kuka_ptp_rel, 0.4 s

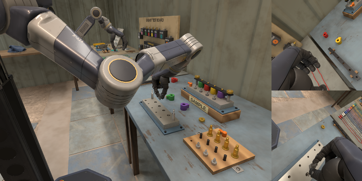R joints 32 58 -67 62 88 -90 -85, 491 -128 118, 0 -1 -100, -31 95 -1, 1, tips 16 36 124, 17 59 125, 6 45 63, -10 42 56, -22 41 51. L joints 70 46 -49 109 51 -96 -5, 439 346 251, 0 0 -100, -98 18 0, 39, tips 15 -20 124, 21 -75 125, 4 -74 125, -12 -75 122, -27 -77 109. Torso joints 636. Base. Camera 204 -688 425, 28 87 -41, 94 -33 -5

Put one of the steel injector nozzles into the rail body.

R: PTP_REL {A1 -24.50, A2 5.49, A3 -3.14, A4 -22.20, A5 3.65, A6 -7.27, A7 -28.58}
R: GRIP(0.0)
L: PTP_REL {A1 0.01, A2 0.01, A3 0.01, A4 0.18, A5 0.00, A6 -0.10, A7 0.11}
